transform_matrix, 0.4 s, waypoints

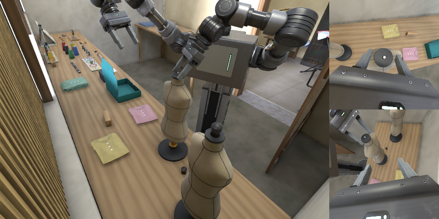R 577 -256 1361, 6 62 -78, 100 -9 0, 74. L 510 -58 1253, 38 -44 -82, -76 -65 0, 65. Camera 1174 239 1582, -72 -38 -58, -49 87 2
right matrix: 0.072 0.996 0.061 0.577 0.776 -0.095 0.624 -0.256 0.627 0.002 -0.779 1.361; gripper: 0.074
left matrix: 0.532 -0.759 0.376 0.510 -0.621 -0.651 -0.437 -0.058 0.576 -0.001 -0.817 1.253; gripper: 0.065

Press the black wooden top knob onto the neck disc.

left matrix: 0.532 -0.759 0.376 0.506 -0.621 -0.651 -0.437 -0.053 0.576 -0.001 -0.817 1.261; gripper: 0.066
